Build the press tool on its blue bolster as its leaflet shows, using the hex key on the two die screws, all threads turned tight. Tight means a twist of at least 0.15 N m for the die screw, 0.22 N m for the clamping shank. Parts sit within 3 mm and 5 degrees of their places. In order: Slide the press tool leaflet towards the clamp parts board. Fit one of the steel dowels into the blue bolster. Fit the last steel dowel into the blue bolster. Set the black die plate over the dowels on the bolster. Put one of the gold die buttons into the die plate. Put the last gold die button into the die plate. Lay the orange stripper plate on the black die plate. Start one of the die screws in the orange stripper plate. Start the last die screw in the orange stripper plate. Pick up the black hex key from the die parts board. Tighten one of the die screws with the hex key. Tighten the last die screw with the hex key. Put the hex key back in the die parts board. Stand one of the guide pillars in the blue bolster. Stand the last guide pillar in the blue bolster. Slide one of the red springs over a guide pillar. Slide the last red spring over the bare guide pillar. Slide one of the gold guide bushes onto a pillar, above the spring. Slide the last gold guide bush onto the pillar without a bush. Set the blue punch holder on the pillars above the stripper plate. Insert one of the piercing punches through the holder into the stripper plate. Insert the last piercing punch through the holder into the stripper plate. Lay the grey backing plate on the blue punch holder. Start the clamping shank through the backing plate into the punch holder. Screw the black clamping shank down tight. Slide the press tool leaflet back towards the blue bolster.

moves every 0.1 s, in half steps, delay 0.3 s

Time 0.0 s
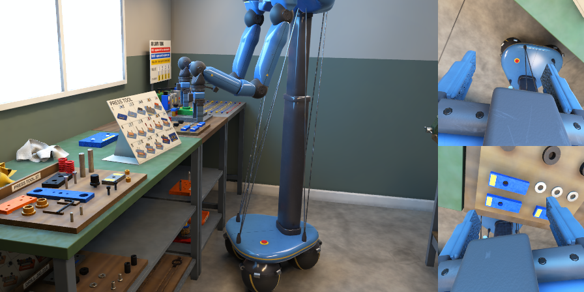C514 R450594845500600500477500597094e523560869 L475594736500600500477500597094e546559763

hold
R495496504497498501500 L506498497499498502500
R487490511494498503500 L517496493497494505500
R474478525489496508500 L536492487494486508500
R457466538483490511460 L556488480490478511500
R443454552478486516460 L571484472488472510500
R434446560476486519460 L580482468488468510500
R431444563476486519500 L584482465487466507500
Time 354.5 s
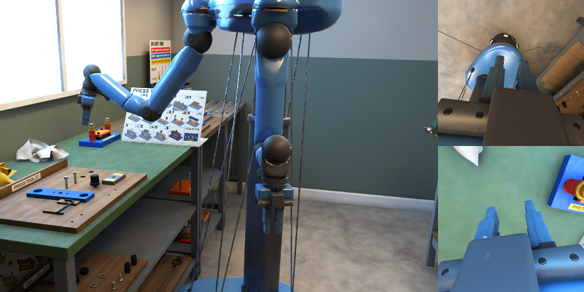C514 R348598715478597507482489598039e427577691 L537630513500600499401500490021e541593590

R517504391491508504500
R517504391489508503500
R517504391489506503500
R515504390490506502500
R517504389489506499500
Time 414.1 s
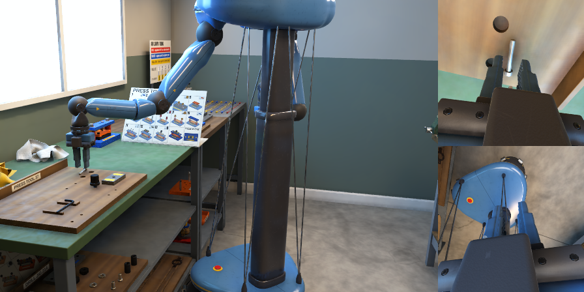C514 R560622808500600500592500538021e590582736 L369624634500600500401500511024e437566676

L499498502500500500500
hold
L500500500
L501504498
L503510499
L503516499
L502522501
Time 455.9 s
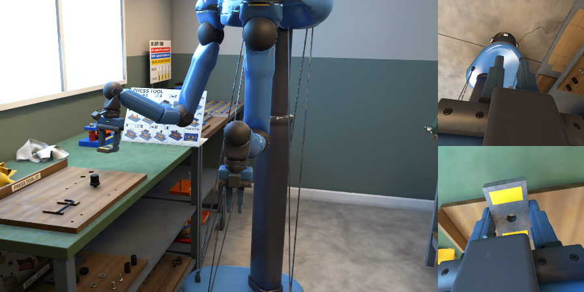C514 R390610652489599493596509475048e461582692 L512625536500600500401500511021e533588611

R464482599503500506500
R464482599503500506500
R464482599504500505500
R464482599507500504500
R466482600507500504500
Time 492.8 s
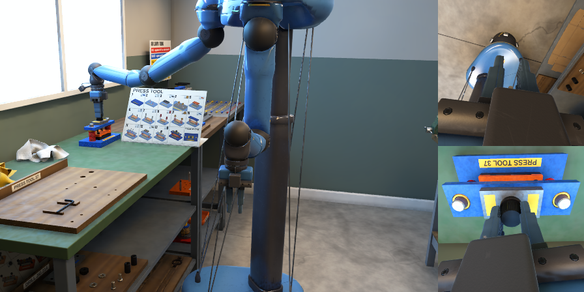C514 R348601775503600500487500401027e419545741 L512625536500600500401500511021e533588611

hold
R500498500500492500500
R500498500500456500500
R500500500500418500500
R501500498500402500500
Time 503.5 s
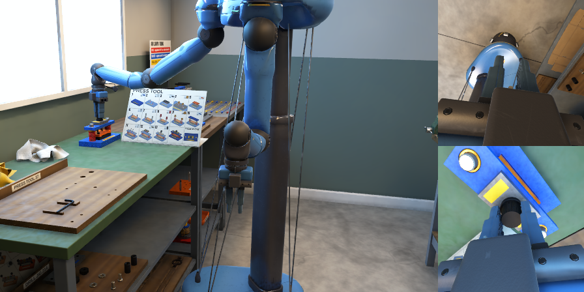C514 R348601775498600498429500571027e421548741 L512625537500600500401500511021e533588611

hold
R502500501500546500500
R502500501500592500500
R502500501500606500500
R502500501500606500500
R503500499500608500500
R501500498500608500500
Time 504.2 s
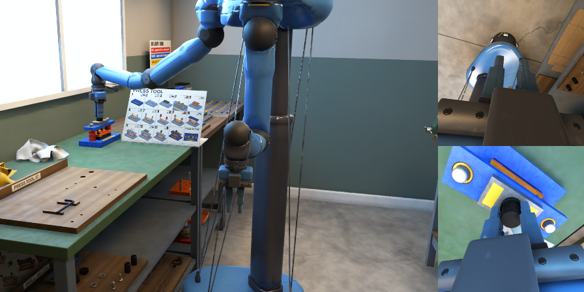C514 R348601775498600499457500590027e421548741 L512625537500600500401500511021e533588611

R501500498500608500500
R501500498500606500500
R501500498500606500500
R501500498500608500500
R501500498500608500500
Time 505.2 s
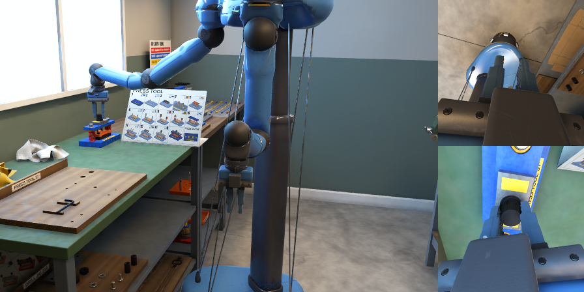C514 R348601775500600503600500499028e420548740 L512625536500600500401500511021e533588611

R502498501500516500500
hold
hold
R500498500500504500510
R502498501500504500509
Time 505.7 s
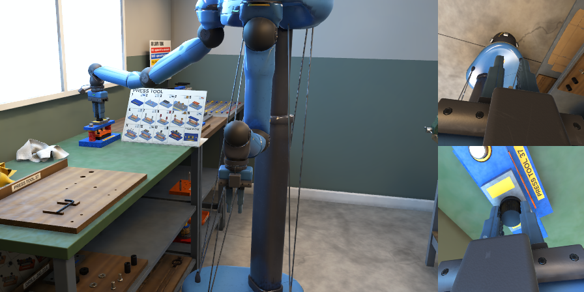C514 R348601775502600502585500447027e420547740 L512625537500600500401500511021e533588611

hold
hold
hold
hold
hold
hold
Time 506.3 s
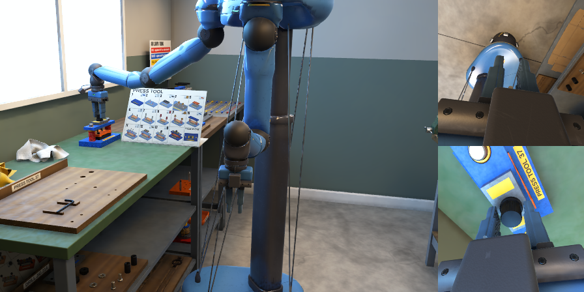C514 R348601775502600502584500446036e420547740 L512625537500600500401500511021e533588611

R498490499
R501478498
R501460498
R502446496501498503500
R505444491500490509500
R513454484500482513504
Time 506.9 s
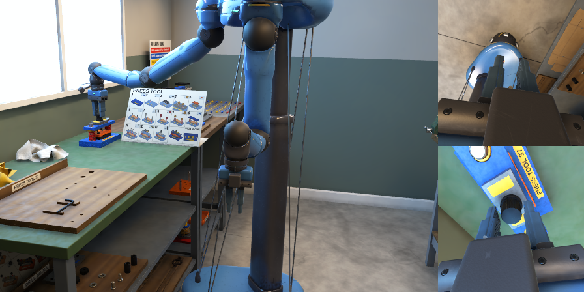C514 R348599775502600502584500445036e420546740 L512625537500600500401500511021e533588611

R517466480502478517500
R517474475503476520500
R517478473502474522500
R516478474505474521500
R517478475506476519500
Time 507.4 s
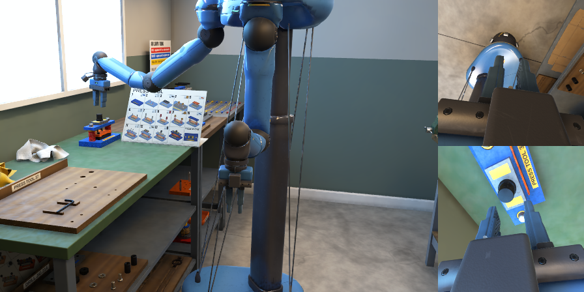C514 R350586772491600503589509456036e424553738 L512625537500600500401500511021e533588611

R517478475506476519500
R515482481505480516500
R509488487503486511500
R504494493
R501498498
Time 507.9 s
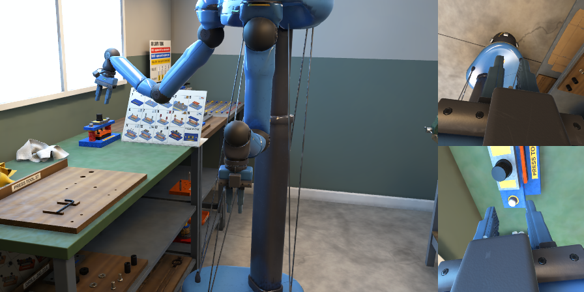C514 R355580765471596504593529479040e434565734 L512625537500600500401500511021e533588611

hold
hold
L500498500
R500490500e500492500 L500490500e499492497
R500476500e500476500 L500476500e499476497
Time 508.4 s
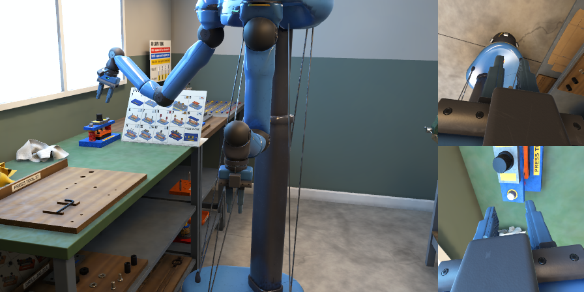C514 R356578763466594503593534485040e436567733 L512625537500600500401500511021e533588611

R500460500e500462500 L500462500e499462497
R502450501e497456501 L502452501e499458497
R502448501e497456501 L502448501e500460496
R500456500e500460500 L501456498e499460497
R501462498e500460500 L500462500e499460497
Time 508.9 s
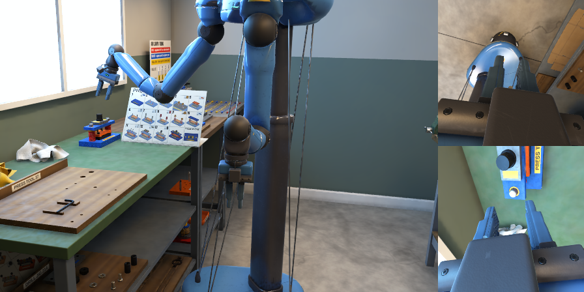C514 R356573763466594503593534485040e436562733 L512620537500600500401500511021e533584611

R501462498e501462498 L500462500e500460500
R500462500e500460500 L500462500e500460500
R500464500e501460498 L500464500e500460500
R500472500e505464498 L500472500e501460503
Re505480498 Le501476503
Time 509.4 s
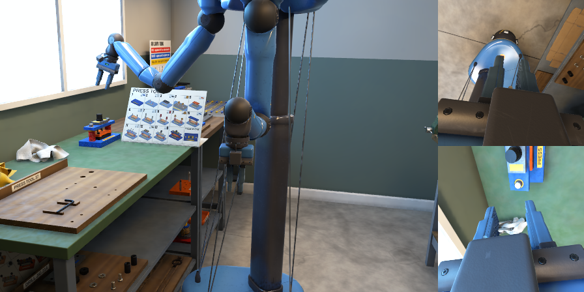C514 R356560763466594503593534485040e436551733 L512607537500600500401500511021e533573610

R500498500
hold
L500496500
hold
hold
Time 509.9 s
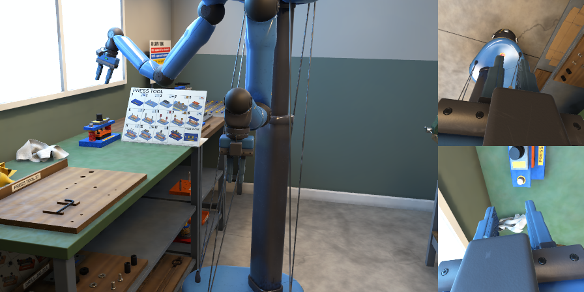C514 R356555763467594503593534485040e436544733 L512602536500600500401500511021e533565611

R502498501 B498498500
B493496501
B488492503
L503498504500500500500 B483489504
B478486504
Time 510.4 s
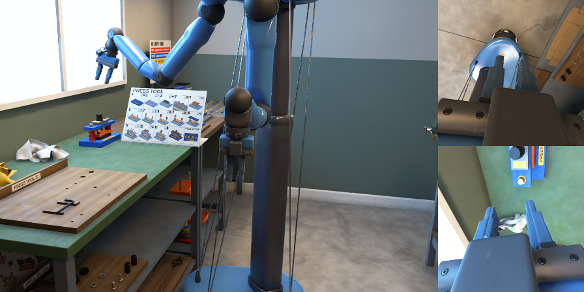C514 R356555763466594503593534485040e436544733 L512602537500600500401500511021e533565611

B474484505
B470481507
B467479508
B463477508
B461475508
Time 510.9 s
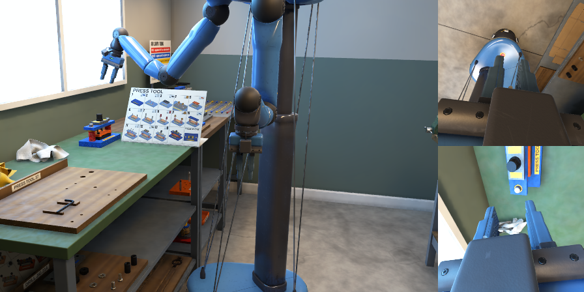C514 R361555770467594503593534486040e442544742 L521602546500600500400500510021e540565621

B458473509
B456472509
B454471509
B454471510
B454471510
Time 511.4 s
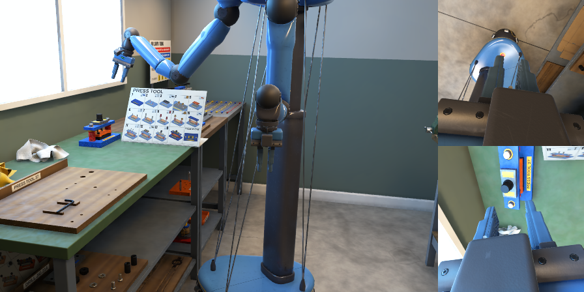C514 R372555785466594502594534489040e453544760 L538602566500600500400500507021e555565642

B454471510
B455471510
B457472510
B458473509
B460475508
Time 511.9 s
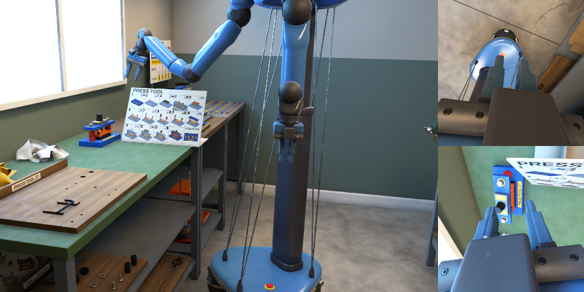C514 R385555805466594500594534493040e467544782 L559602592500600500400500503021e573565668

B463477507
B467479507
B471481507
B475484506
B479487504
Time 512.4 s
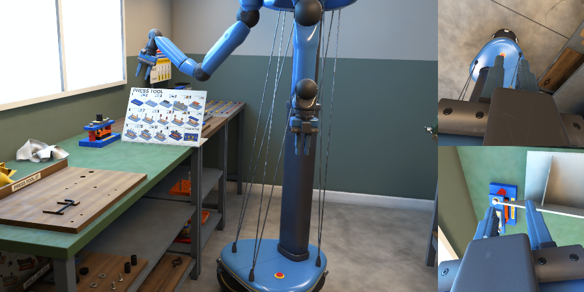C514 R395555823466594499594534496040e478544802 L576601616500600500400500500021e588565692

B484490503
B489493502
B493496502
hold
hold
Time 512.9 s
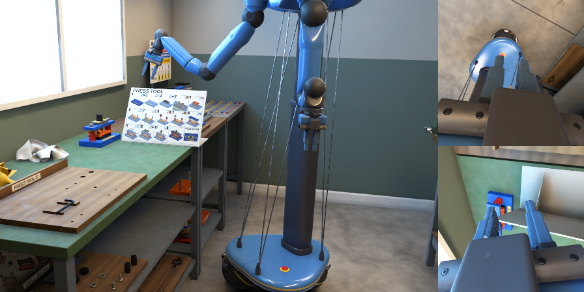C514 R401555833466594498594534498040e484544814 L586601630500600500400500498021e596565706

hold
hold
hold
hold
R511500497501492503500
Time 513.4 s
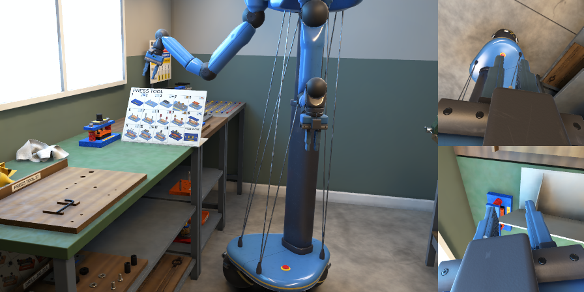C514 R401555834466594498594534498040e485544816 L587602631500600500400500497021e597565708

R520502488502484505500
R530504482503476511500
R537504477505470512500
R543506475505466512500
R545506474505464512500
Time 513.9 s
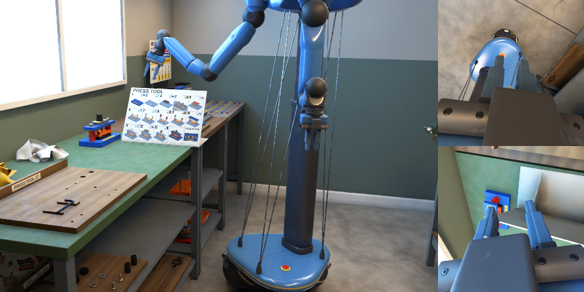C514 R403555833465593497593535504040e487546815 L587602632500600500400500497021e597565708

R544506476505466512500
R544508476505466512500
R543508475505466512500
R543506473507466513500
R543506473507468513500
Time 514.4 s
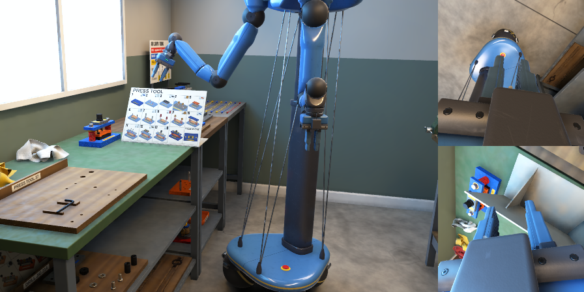C514 R415557826456589489582545534040e500554812 L587602632500600500400500497021e597565708

R545506474509468514500
R544506476508468515500
R543506475508468515500
R543506475510468516500
R543506475510470516500
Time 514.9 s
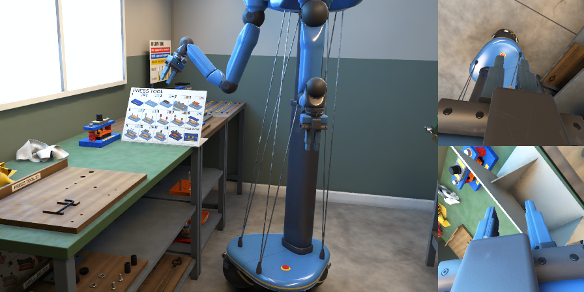C514 R427559819450584480561551561040e514560809 L587602632500600500400500497021e597565708

R540512471509470518500
R532518469509472518500
R515522476507480513500
R499520484505488507500
R495514493
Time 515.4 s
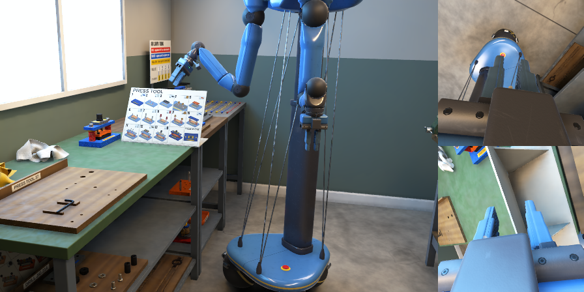C514 R438561811444578471531552580040e529564803 L587602632500600500400500497021e597565708

hold
hold
hold
hold
hold
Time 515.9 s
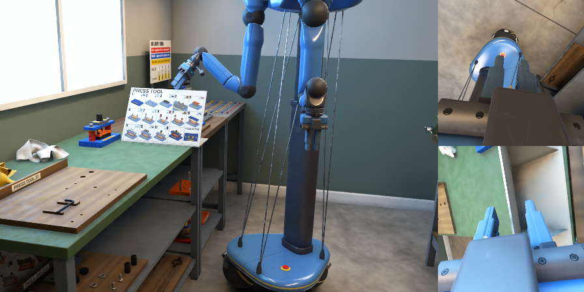C514 R440565807442575468519550584040e536565801 L587602632500600500400500497021e597565708

hold
R499500497
hold
hold
hold
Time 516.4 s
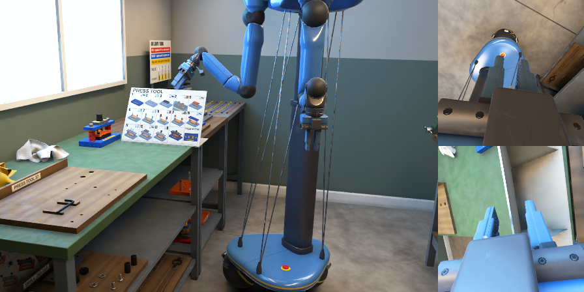C514 R440565807442575468519550584040e536565801 L587602632500600500400500497021e597565708

R496502500
R488508496
R481520490
R473530486
R472536485
R473534486
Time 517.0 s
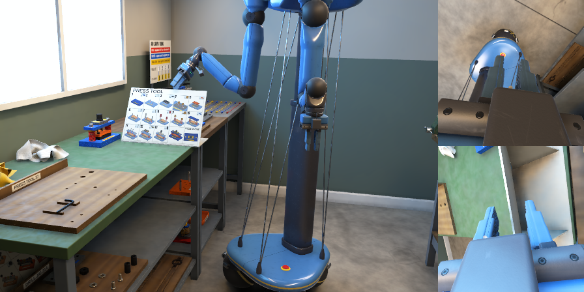C514 R438566807442575468519550584040e535565801 L587602632500600500400500497021e597565708

R481524490
R488514493
hold
R500502500
hold
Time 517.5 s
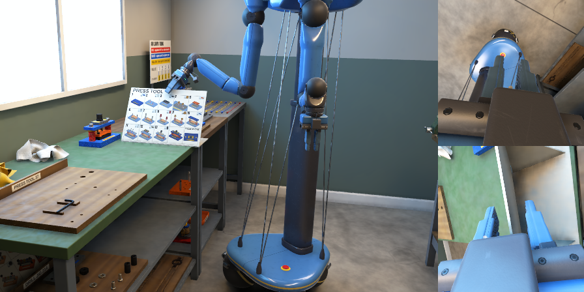C514 R431574803442575468519550584040e534565801 L587602632500600500400500497021e597565708

R500500500500500500460
hold
hold
hold
hold
hold
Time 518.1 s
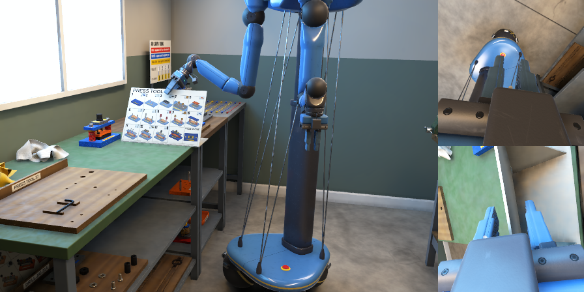C514 R431575803442575468519550584040e534565801 L587602632500600500400500497021e597565708

hold
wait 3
R500494496500496500500
R498490487500492500500
R494486472499482502500
R492488460499474502500
